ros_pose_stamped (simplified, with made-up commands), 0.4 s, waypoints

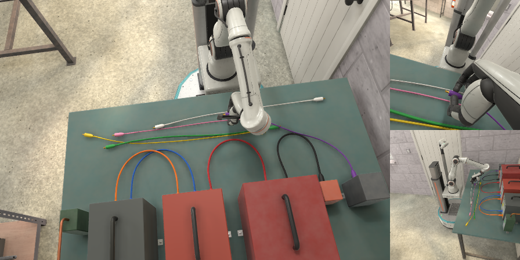R 410 -31 865, -6 -25 -97, -97 24 0, 1, tips 24 50 154, 26 80 157, 9 64 88, -14 61 80, -31 59 72. Base. Camera 963 -173 2021, -40 -1 -92, 13 99 -7
pose: {position: {x: 0.4099, y: -0.0307, z: 0.8650}, orientation: {x: 0.612, y: -0.780, z: 0.082, w: 0.104}}
gripper: {position: 0.0011}
thumb: {thumb_x: 0.0242, thumb_y: 0.0496, thumb_z: 0.1542}
index: {index_x: 0.0258, index_y: 0.0797, index_z: 0.1571}
middle: {middle_x: 0.0093, middle_y: 0.0643, middle_z: 0.0884}
ring: {ring_x: -0.0142, ring_y: 0.0612, ring_z: 0.0797}
little: {little_x: -0.0312, little_y: 0.0595, little_z: 0.0722}
base: {forward: 0.0000, left: 0.0000, turn_left: 0.000}

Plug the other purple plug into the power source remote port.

pose: {position: {x: 0.4474, y: -0.0088, z: 0.9052}, orientation: {x: 0.717, y: -0.678, z: 0.116, w: 0.111}}
gripper: {position: 0.0000}
thumb: {thumb_x: 0.0255, thumb_y: 0.0613, thumb_z: 0.1489}
index: {index_x: 0.0276, index_y: 0.0685, index_z: 0.1511}
middle: {middle_x: 0.0093, middle_y: 0.0644, middle_z: 0.0884}
ring: {ring_x: -0.0146, ring_y: 0.0611, ring_z: 0.0793}
little: {little_x: -0.0307, little_y: 0.0594, little_z: 0.0722}
base: {forward: 0.0003, left: 0.0000, turn_left: 0.000}
